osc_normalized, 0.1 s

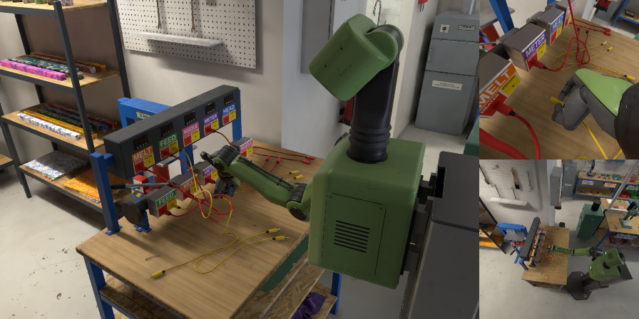R 588 -375 65, 33 26 -91, -7 -95 -29, 0, tips 19 36 106, 19 55 108, 7 45 63, -10 43 55. Base. Camera -37 637 855, 41 -78 -47, -89 -45 -3

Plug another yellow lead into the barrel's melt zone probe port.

[0.078, 0.001, -0.003, 0.025, 0.002, 0.004, 1.00, 0.000, 0.000, 0.000, 0.000, 0.000, 0.000, 0.000, 0.000, 0.000, 0.000, 0.000, 0.000, 0.000, 0.000, 0.000]
